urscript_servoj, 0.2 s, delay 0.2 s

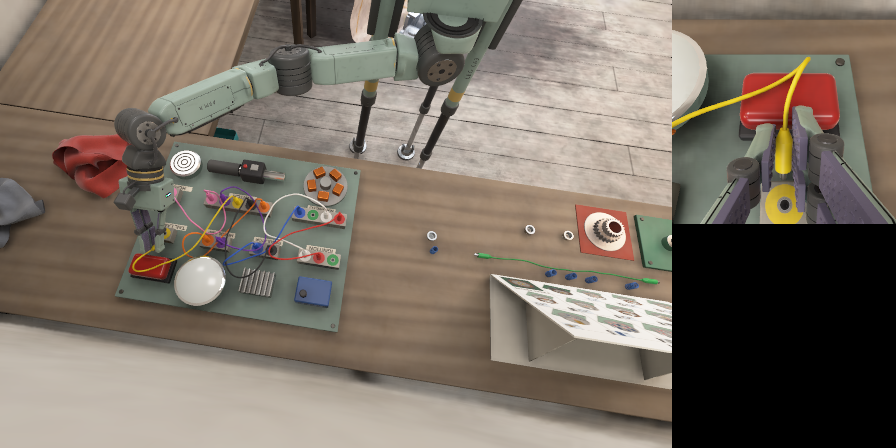R joints 79 87 -66 46 -85 68 -36, 762 -587 63, 70 -2 -72, -4 -100 0, 11. Torso joints 566. Base. Camera 932 -192 772, -35 -1 -94, -12 99 4
servoj([1.3778, 1.5133, -1.1470, 0.8035, -1.4760, 1.1870, -0.6244])
rq_move(232)
set_torso([0.566])
set_base([0.000, 0.000, 0.0000])

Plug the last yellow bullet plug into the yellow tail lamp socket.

servoj([1.4221, 1.5142, -1.1496, 0.8645, -1.4782, 1.2017, -0.6013])
rq_move(237)
set_base([0.000, 0.000, -0.0001])
